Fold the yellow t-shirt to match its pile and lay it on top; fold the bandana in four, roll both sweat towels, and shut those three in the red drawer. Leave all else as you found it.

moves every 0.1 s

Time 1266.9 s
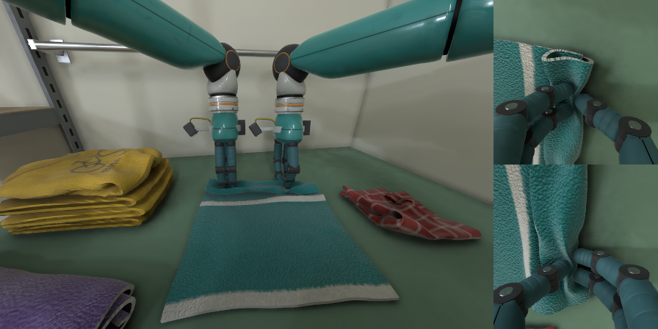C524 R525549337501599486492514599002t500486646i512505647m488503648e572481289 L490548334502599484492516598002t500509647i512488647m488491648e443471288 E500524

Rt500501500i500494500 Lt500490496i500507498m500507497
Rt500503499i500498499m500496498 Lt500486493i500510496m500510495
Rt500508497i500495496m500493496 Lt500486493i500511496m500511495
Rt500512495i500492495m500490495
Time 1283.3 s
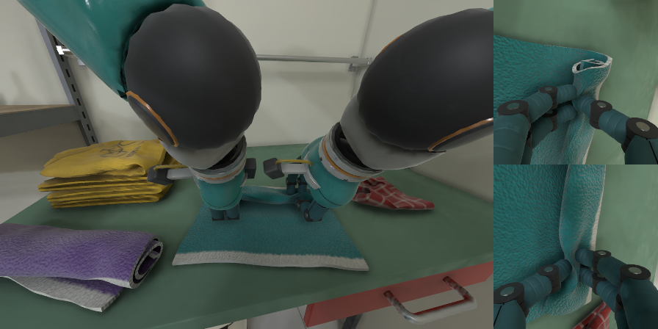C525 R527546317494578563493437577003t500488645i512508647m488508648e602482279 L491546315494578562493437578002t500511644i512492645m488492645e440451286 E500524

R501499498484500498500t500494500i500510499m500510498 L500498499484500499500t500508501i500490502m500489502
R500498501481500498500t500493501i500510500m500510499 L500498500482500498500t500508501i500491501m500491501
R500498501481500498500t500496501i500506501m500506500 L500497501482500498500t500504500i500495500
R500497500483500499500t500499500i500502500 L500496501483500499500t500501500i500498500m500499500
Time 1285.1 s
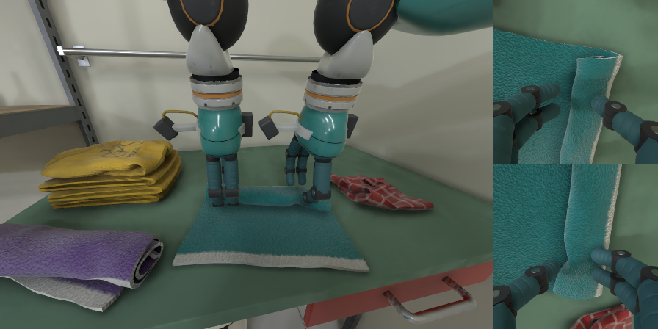C524 R527541316498598522493478597032t500475645i512524646m488524646e598472282 L491540315498598522493478597032t500525645i512476647m488476647e431445283 E500524

R500494508489505499500e489494506 L500495512489504500500
R500495511488505499500 L500496515488505500500
R500496511488504500500 L500498516488505500500
R500498512490503500500 L500499515491503500500
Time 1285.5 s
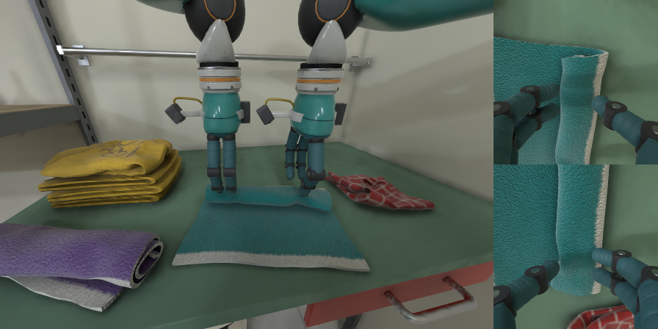C525 R527539320500600504499496600033t500475645i512524646m488525646e593471284 L491538320499600504499496600033t500525645i512475647m488476647e432451285 E500524

R500500513493502499500 L500501514493502500500
R500502513494501500500 L501502514494501500500e511510503
R500504513495500500500 L500505513495500500500e511510503
R501508511494500500500 L500508510495500500500e511513503
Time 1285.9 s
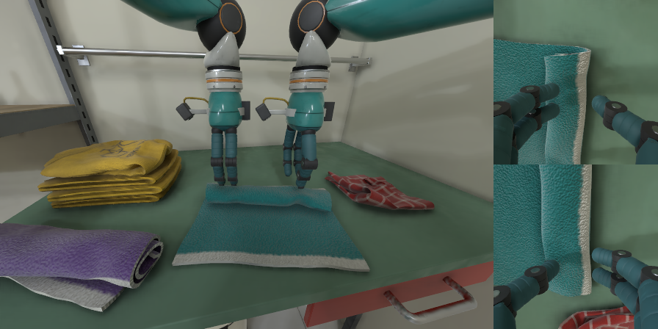C525 R527540325500600494501506600033t500475645i512524646m488525646e588472286 L492539326500600495501505600033t500525645i512475647m488476647e436456287 E500524

R500511507493500500500 L500511507493500500500e511517503
R500513504493500500500 L500513504493500500500e511517503
R500515502493500500500 L500515501493500500500
R500514500493500500500 L500515500492500500500
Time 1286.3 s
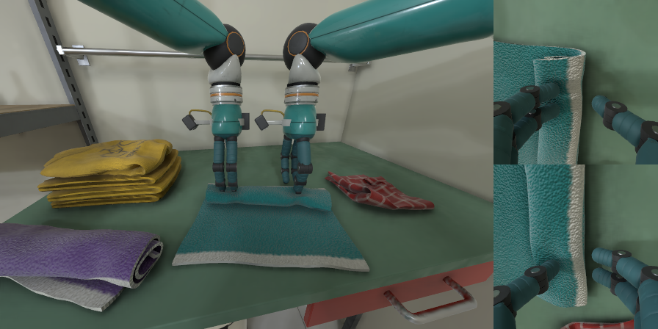C525 R527545327500599483501517599033t500475645i512524646m488525646e582476288 L492544327500599484501516599033t500525645i512475647m488476647e441463288 E500524

R500513500493500500500 L500514500493500500500
R500509500495500500500 L500509499496500500500
Li500501500
L500503500500500501500
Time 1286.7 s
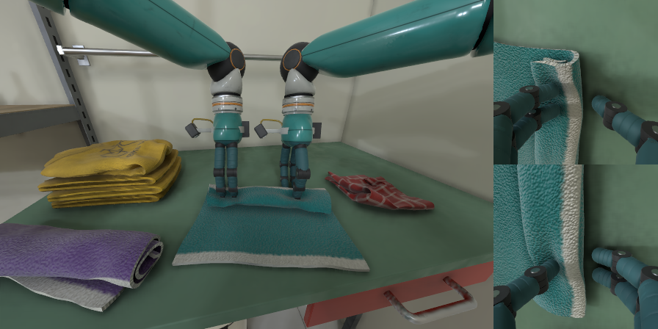C524 R527548327500597476501524597033t500475645i512524646m488525646e578479288 L492547327500597476501524597033t500525645i512475646m488476646e444468288 E500524

hold
Rt500499501
R500501500t500503500i500497500m500496500 Lt500496500i500504500m500503500
R500501499501500500500t500504500i500496500 L500501499501500500500i500505500m500504500
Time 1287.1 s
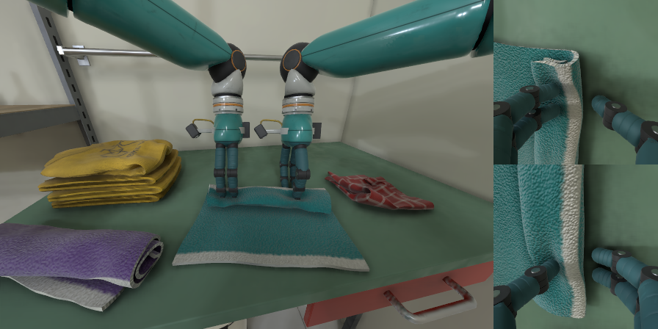C524 R527549327500597476501524597032t500475645i512524646m488524646e578479289 L492547327500597476501524597032t500525645i512476646m488476646e445469288 E500524

R501500497502500500500t500505500i500496500m500495500 L500501498502500500500t500496500
R501500497t500504500i500496500m500495500 L500501498t500496500i500505500m500504500
R501500498t500504500i500496500m500495500 L500501498t500496500i500505500m500504500
R501500498t500504500i500496500m500495500 L500501498t500496500
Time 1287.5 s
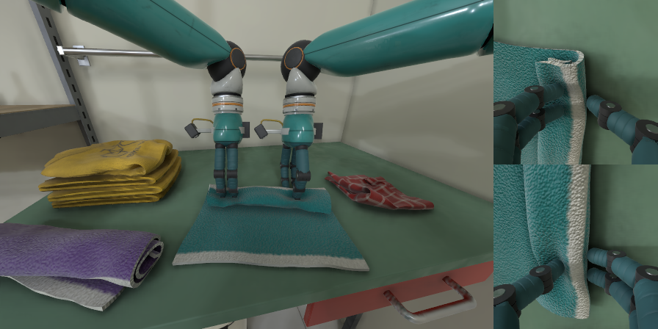C524 R527548326499597477501523597021t500480645i512519646m488518646e580479288 L492547326500597477501523597022t500519645i512480646m488481646e443468289 E500524

R501500498t500504500i500496500m500495500 L500500498t500496500i500504500m500503500
R501500498t500504500i500496500m500495500 L500500498t500496500i500505500m500503501
R501500498502500500500t500504500i500496500m500495500 L500501498502500500500t500495500m500503501
Rt500504500i500495500m500495500 L499501499t500495500i500505500m500504500
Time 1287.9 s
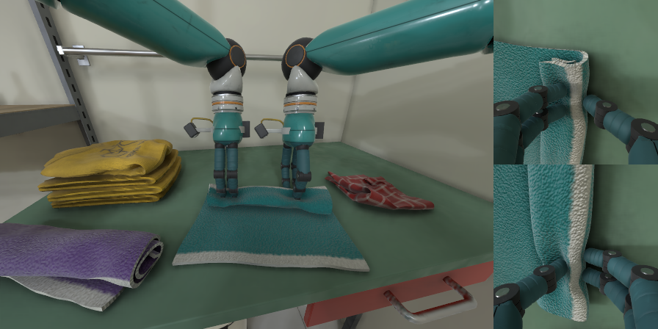C524 R527548325499598478501522598014t500484645i512516647m488513647e582479288 L492547325500598478501522598016t500516646i512483647m488483647e442466288 E500524

R501501500502500500500t500505500i500495500m500494500 L499501499502500500500t500494500i500505500m500505500
Rt500503500i500494500m500494500 L500501500502500500500t500499500i500506500m500505500
R501501500502500499500t500500499i500493499m500493499 L500501500502500500500t500499499i500507499m500506500
Rt500500499i500492499m500492499 Li500508499m500507499
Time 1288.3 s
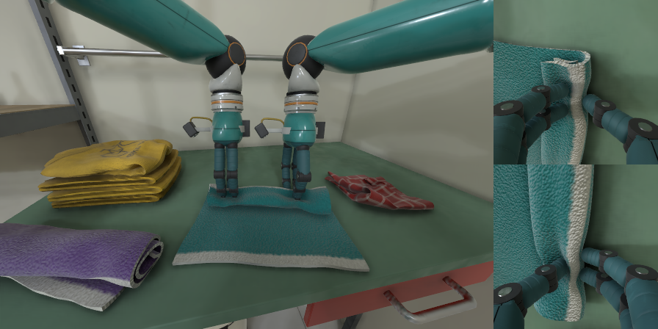C524 R527548325500598480501520598011t500483646i512513648m488511648e582478288 L492546325500598480502520598014t500517647i512485648m488485647e441466288 E500524

Ri500492499m500491499 L499502501i500503499m500507499
Rt500501500i500492499m500491499 Lt500496499i500503499m500503499
Ri500492498m500492498 Lt500491497i500506498m500506498
R500502500500500500500i500491499m500495498 Lt500487495i500510496m500509496
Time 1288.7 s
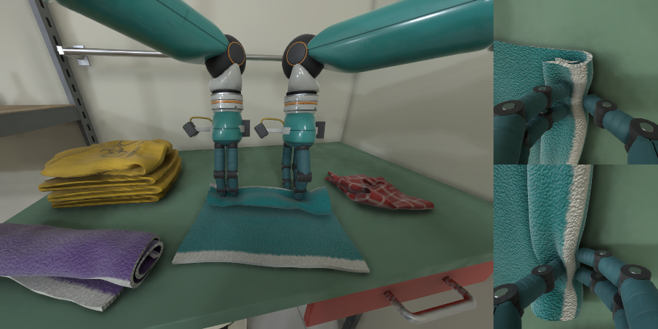C524 R527548325500598481501519598010t500480646i512509648m488506649e582478288 L492546325500598480502520598013t500516646i512486648m488487648e441465288 E500524

Rt500504499i500495498m500494497 Lt500486494i500511495m500511495
Rt500509497i500492496m500490496 Li500510496
Rt500513495i500489494m500487494
Rt500515495i500488495m500486494
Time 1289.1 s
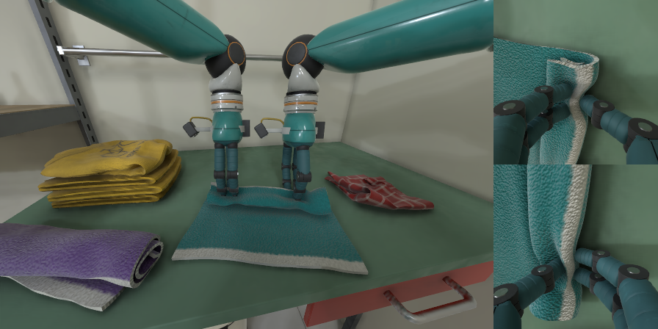C524 R527548325500598481501519598008t500481646i512507648m488505648e582478288 L492546325500598480502520598008t500513645i512488646m488488646e441465288 E500524

Ri500489495 Lm500510497
hold
hold
hold
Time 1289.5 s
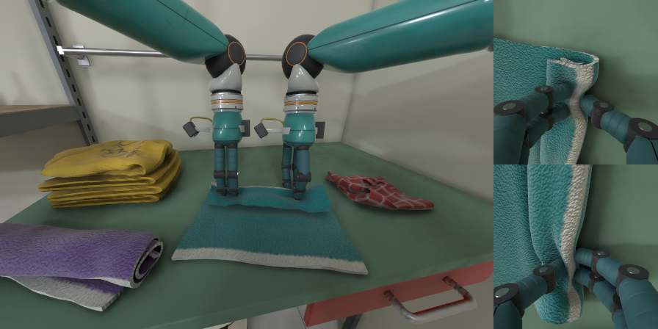C524 R527548325500598481501519598006t500483646i512507648m488505648e582478288 L492546325500598480502520598008t500513645i512488646m488488647e440465288 E500524

hold
R501499497502500500500 L499500500503500501500
R501497495504500500500 L499498500505499500500
R501497498505499500500t500512496 L499498502505498500500
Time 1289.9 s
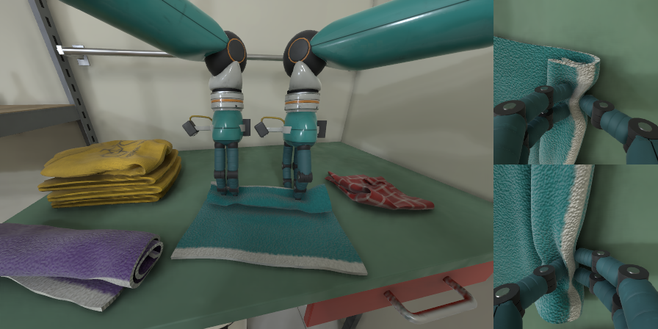C525 R527547324500599484501516599006t500483645i512507648m488505649e584478287 L492546325500599484501516599008t500513645i512489646m488488647e439464288 E500524

R500498502505497500500 L498500503505497500500
R500500507504496500500 L498500506504496500500e499493499
R500500510502496500500 L498500508503496500500
R500500511502497500500 L498501508502497501500
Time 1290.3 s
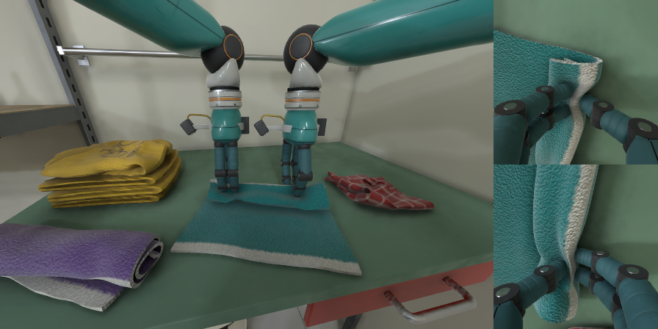C524 R527546326500599489496511599005t500484645i512506648m488505649e584477287 L492545327501599489496511599007t500513645i512489646m488488647e438461288 E500524

R499501511502497500500 L498502508502497501500t500490496
R499501511 L499501508501497500500
R500501511501498500500 L499501508501497500500
R500501510501498500500 L499501508
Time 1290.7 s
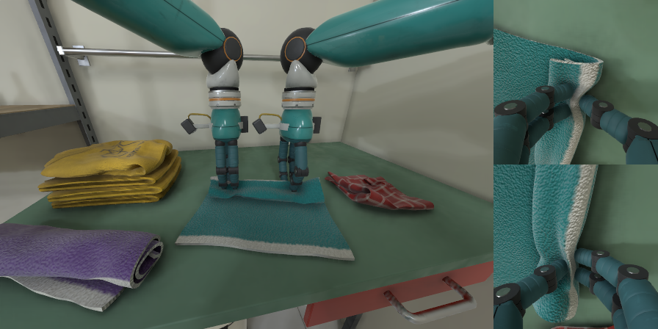C524 R526546331500600491492509599005t500484645i512506648m488505649e582477288 L491545330501600491492509599007t500513645i512489646m488488647e440462288 E500524

R499501511502498500500 L499501507502498500500
R499501511502498500500 L499501507502498500500
R499500511501498500500 L498501508501498500500
R499500511501498500500 L499502508501498500500
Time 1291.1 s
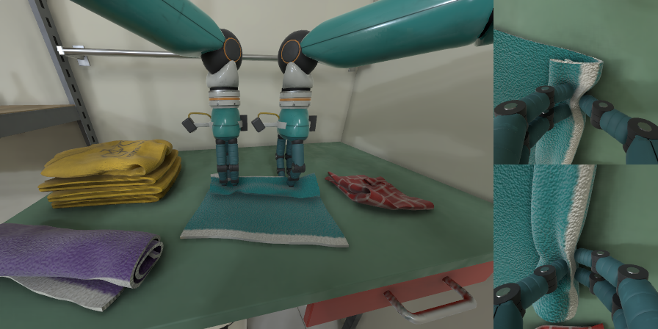C524 R526546336501600493490507599005t500484645i512506648m488505649e578477289 L491545334501600493490507599006t500513645i512490646m488488647e440463288 E500524

R500501511501498500500 L499502508501498501500
R499501511501498500500 L499501508501498501500
R499501510501498500500 L499501507501498500500
R500500506 L499501504
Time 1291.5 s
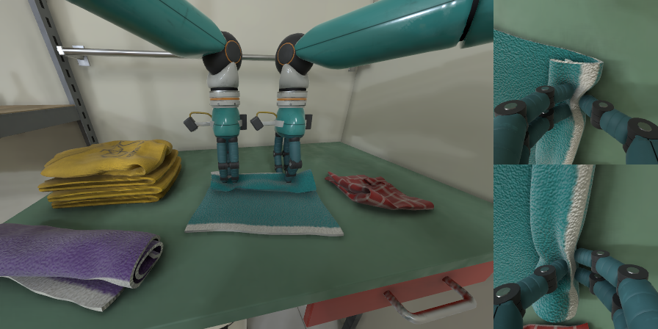C524 R526546340501600494487506599005t500484645i512506648m488505649e575478289 L490545337501600494486506599006t500513645i512490646m488488647e442464288 E500524

Re500496501
hold
hold
R501500500501506500500 L500501501501506500500
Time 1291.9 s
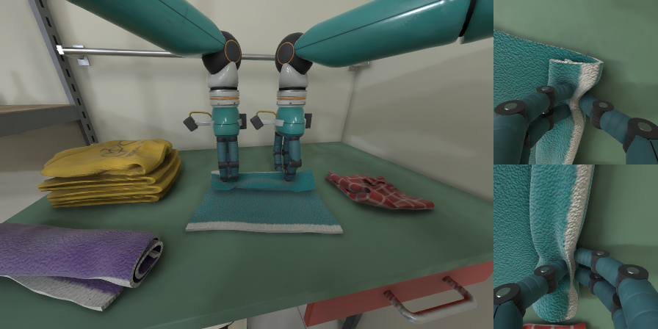C524 R525546341501600494486506599005t500484645i512506648m488505649e575476290 L490545337501600495486505599006t500513645i512490646m488488647e442464288 E500524

R501500498503511500500 L500501500503511500500
R501499497506509500500 L500499499506509501500
R500497496509505501500 L500496498509505501500e491483498
R500495494511502501500 L499495496512502500500e488478496
